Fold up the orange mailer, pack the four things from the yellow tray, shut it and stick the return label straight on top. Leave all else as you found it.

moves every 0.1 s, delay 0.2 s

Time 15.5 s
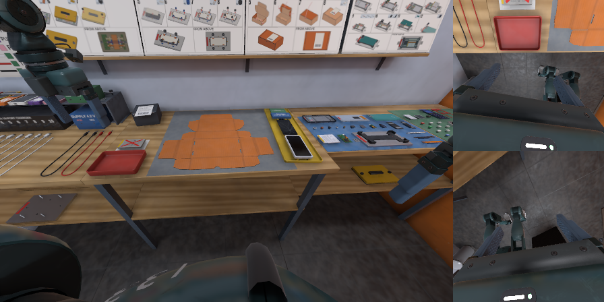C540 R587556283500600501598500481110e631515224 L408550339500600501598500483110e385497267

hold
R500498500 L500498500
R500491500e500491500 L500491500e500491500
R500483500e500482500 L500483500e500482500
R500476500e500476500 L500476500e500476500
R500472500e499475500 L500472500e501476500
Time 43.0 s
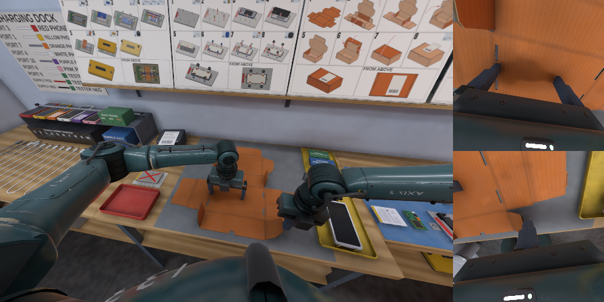C540 R542614302484599503597516482000e615535276 L501627334501600500598499482110e428565316

R467534508e469519528
R477528506e477516518 Le500506498
R487523503e486515510
R495514502e494508504 Le500500499
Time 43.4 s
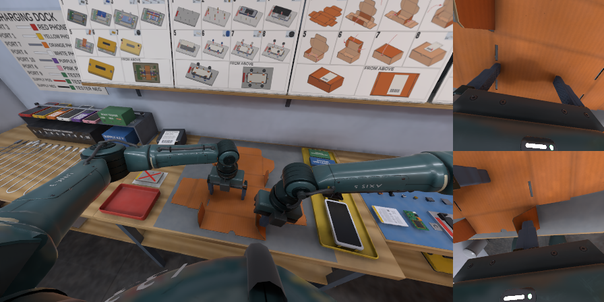C540 R526620305480598503596520483000e604540286 L501626334501600500598499482110e428564316

R499504501
R500492502500500499500
R501480503499500497500
R502471503499500496500
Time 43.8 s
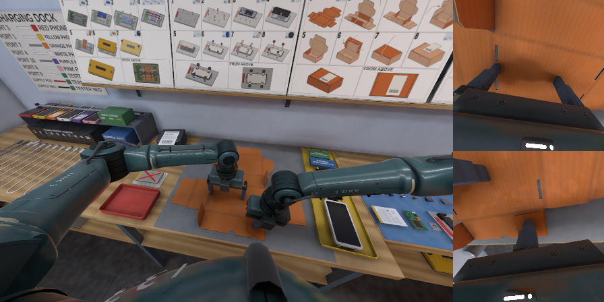C540 R524625305480598503596520483000e602542288 L501627334501600500598499482110e428564316

R503471502499500495500
R504472500
R505474497499502499540
R506484497499512501540
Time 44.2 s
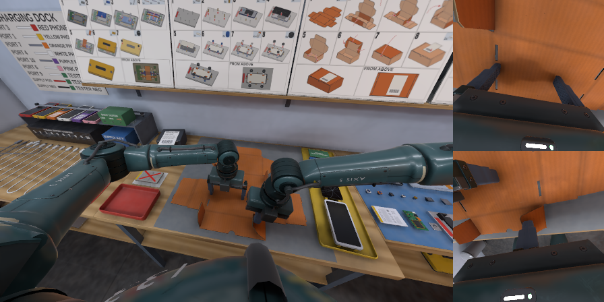C540 R525615306486599503597515482000e602536288 L501627334501600500598499482110e428564316

R506495500499523502540e506495494
R505501501498529502540
R506501502498531502540
R506501502498531502540
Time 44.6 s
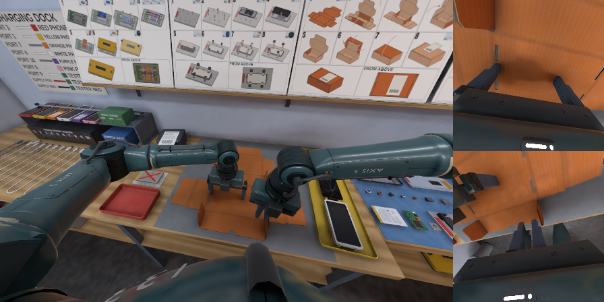C540 R527608305485599505591515461024e605532285 L501626334501600500598499482110e428564316

R506501501498531503540
R505501502498530503540
R505501502498530502540
R506502501498531502540
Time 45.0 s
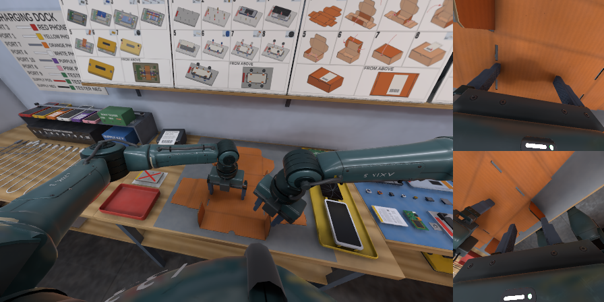C540 R529608305485598508568516429055e607532283 L501626334501600500598499482110e428564316

R506502501498531502537e504499497
R506501502498530502500 L499511499500500501500
R506500502498530502500 L499511499500500503500
R506502501498530502500 L499512499500500504500
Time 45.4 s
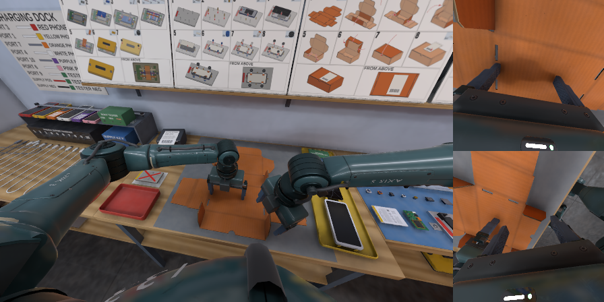C540 R531608305486598512531516406091e609534282 L501626334501600500598499482110e428564316

R506502502499528502500 L499512499500500505500
R504501501499518502500
R502501501
R501501501
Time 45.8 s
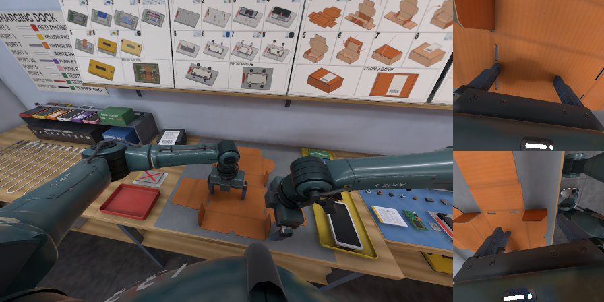C540 R534608306489598516489515402110e611535281 L501627334500600500598500482109e429564316

hold
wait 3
R501501502
hold
hold
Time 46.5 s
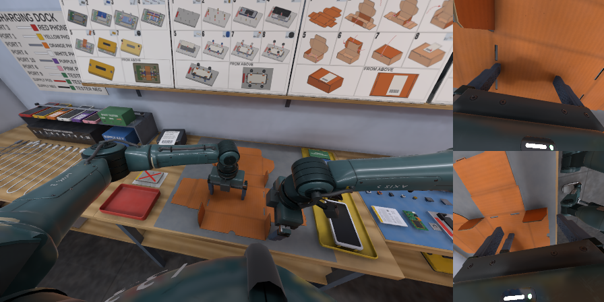C540 R534608306489598516483514402110e611535280 L501627334500600500598500482109e429564316

hold
R501520502
R502535505
R503523511e496509504 Le507503501
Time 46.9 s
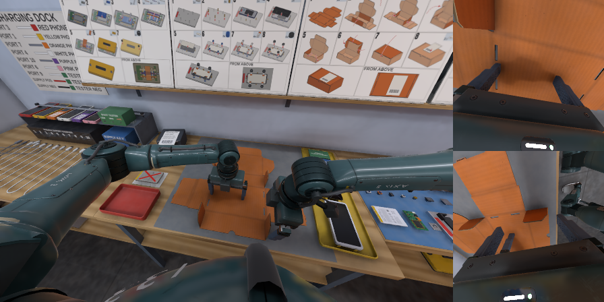C540 R534611306489598516483514402110e611537281 L501627334500600500598500482109e429564316

R504498518
R504484523
R505482525
R506485528
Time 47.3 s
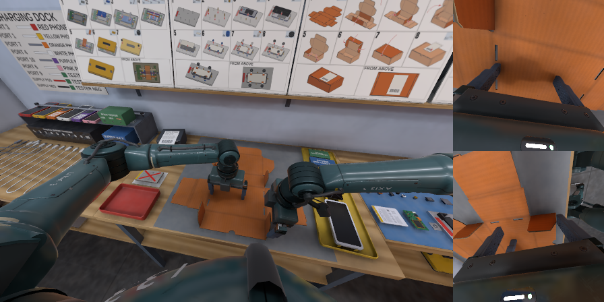C540 R536614312488598515483513402110e610537282 L501626334500600500598500482109e429564316

R506489531
R506495532504501499500
R506500532506501499500
R507506528506501498500
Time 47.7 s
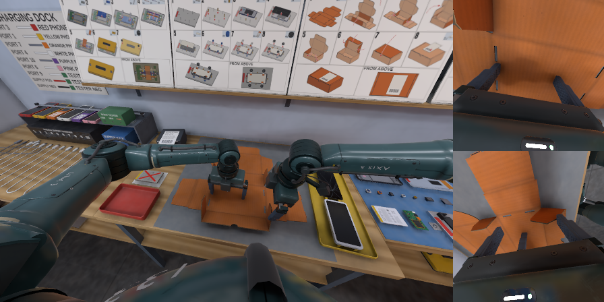C540 R537608320488598514483512402110e610535282 L502626334500600501598500482109e429564317

R506512525505500498500
R505515519505500499500
R504516513503500499500
R504508506497500499500
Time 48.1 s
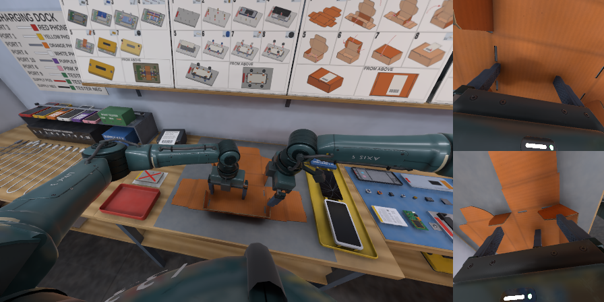C540 R539607331489598519482517403109e608535284 L502626334500600501598500482110e429564317

R504498505490500500500
R505495521487500501500
R506497537486500502500
R506509536486499503500
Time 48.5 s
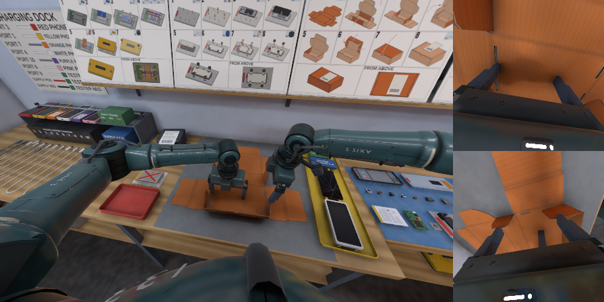C540 R540607334488599509482507402110e606536285 L502626334500600501598500482109e429564316

R504516526489499503500
R502514514494500502500
hold
hold
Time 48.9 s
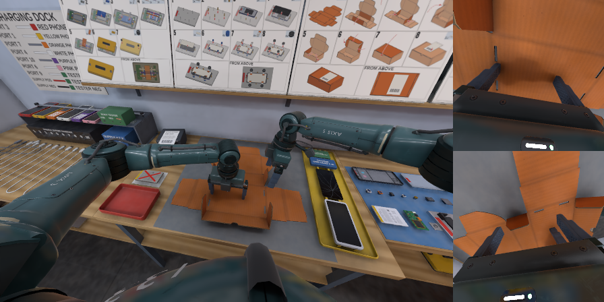C540 R542611346484598491483488402110e596541292 L502626334500600501598500482109e429564316

hold
R500513503499498500500
R499523502498496500500
R498514493
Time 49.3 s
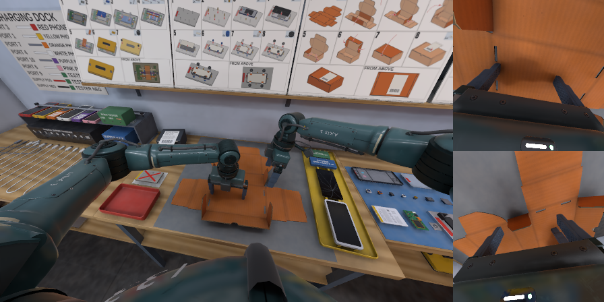C540 R542613347484598490483487402110e593543293 L502626334500600501598500482109e429564316

R498495485e510492496
R498484480e515486493
R497483476e515485493
R496486472e515487491
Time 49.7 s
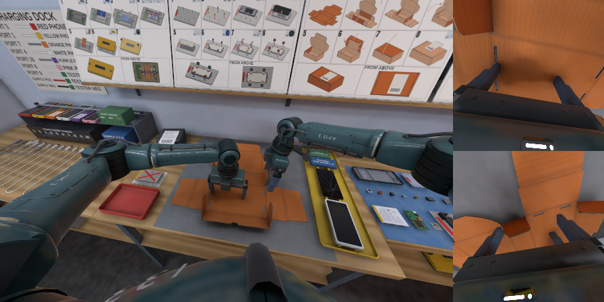C540 R541612343484598490486487402110e596542292 L502625334500600500598500482109e429563316

R496492470e513492492
R496498470495500500500e512498492
R496502471493500500500
R496507473493500500500
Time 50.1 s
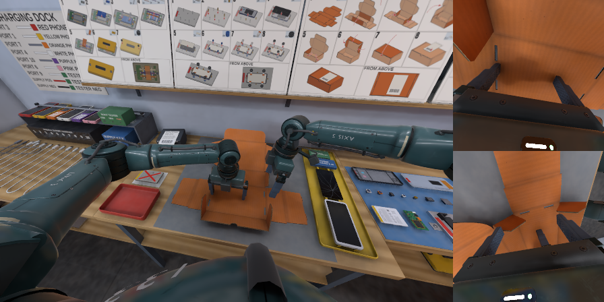C540 R540608334484598491486488402110e601538289 L502626334500600500598500482110e429564316

R497512476
R499516483500500499500
R501518490505500499500
R502517498
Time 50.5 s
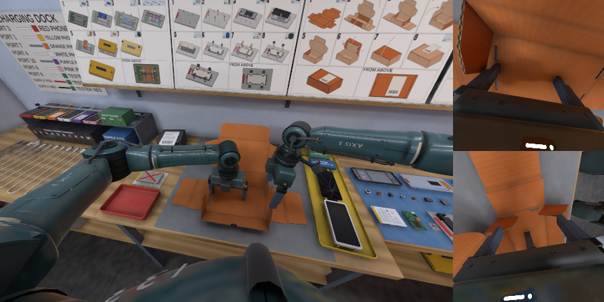C540 R538609325484598489486486402110e604538287 L502627334500600500598500482110e429564316

R502515503498500500485
R502515506497500499500
R502516506496500499474
R502516504
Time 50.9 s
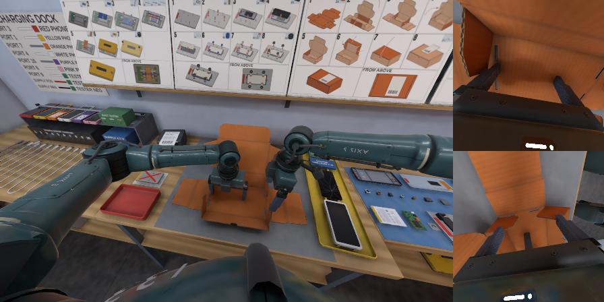C540 R538610325484599494486491401102e606539285 L502627334500600501598500482110e429564317

R502517504498500499477
R502518504501500499500
R502518504503500499478
R503518503505500499500
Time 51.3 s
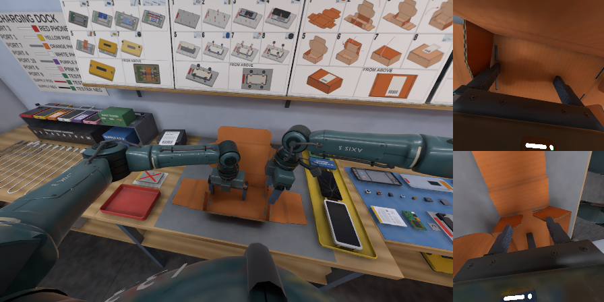C540 R538611327485599494486492401063e605539287 L502627334500600501598500482110e429564317

R503517501507500498481
R503516501508500497500
R502514501508500498500
R502513500505500499500
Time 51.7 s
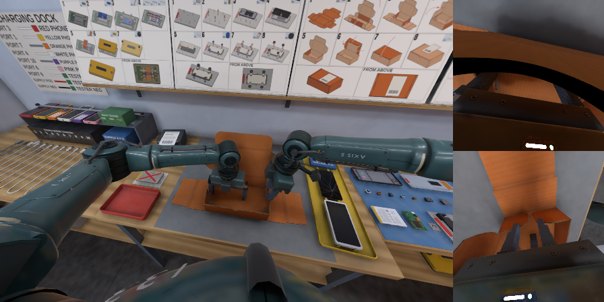C540 R538613328486599505486503401033e606540285 L502627334500600500598500482110e429564316

hold
R501513498498500499500
hold
hold
